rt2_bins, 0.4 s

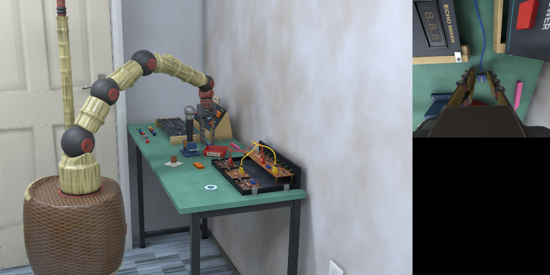R 586 471 25, 3 -10 -99, 98 20 1, 32. Base. Camera 343 -1860 707, 10 96 -27, 99 -10 0

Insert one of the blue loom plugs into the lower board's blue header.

0 127 131 125 123 127 129 255 128 128 128
